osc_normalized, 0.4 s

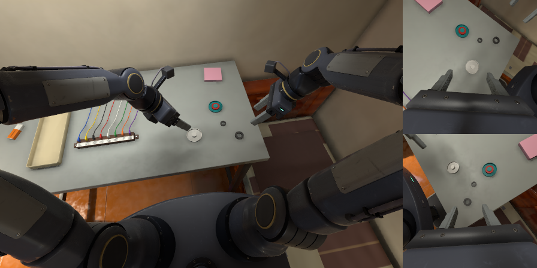R 372 -247 117, 12 45 -88, 88 -47 -12, 58. L 397 2 117, 12 -47 -88, -87 -47 13, 81. Camera 37 -12 634, 49 -8 -87, -16 -99 0

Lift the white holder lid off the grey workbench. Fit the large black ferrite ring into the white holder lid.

[-0.039, 0.118, -0.264, 0.140, -0.146, 0.402, 0.00, -0.040, -0.125, -0.264, -0.150, -0.158, -0.399, -0.47]
